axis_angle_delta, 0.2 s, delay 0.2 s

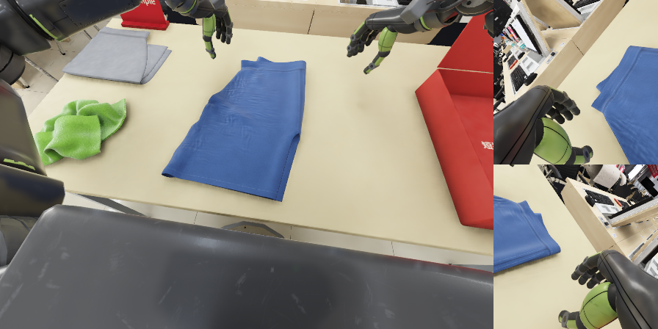R 578 -209 117, 6 4 -100, 85 53 7, 50, tips 15 14 125, 21 79 126, 4 79 125, -13 80 122, -28 82 109. L 591 160 110, 8 -3 -100, -92 38 -9, 50, tips 15 -14 125, 21 -79 125, 4 -79 125, -12 -80 121, -28 -82 109. Base. Head 9 63. Camera 85 9 428, 45 7 -89, 15 -99 0

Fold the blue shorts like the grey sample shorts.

right position: 0.0 0.0 0.0; rotation: -0.45 -0.89 -0.08 0.1; gripper: 5.0; thumb: 0.0 0.0 0.0; index: 0.0 0.0 0.0; middle: 0.0 0.0 0.0; ring: 0.0 0.0 0.0; little: 0.0 0.0 0.0
left position: 2.5 -1.7 -1.2; rotation: 0.09 0.56 0.82 2.8; gripper: 4.9; thumb: 0.0 0.0 0.0; index: 0.0 0.0 0.0; middle: 0.0 0.1 0.0; ring: 0.0 0.0 0.0; little: 0.0 0.0 0.0
base: 0.0 0.0 0.0
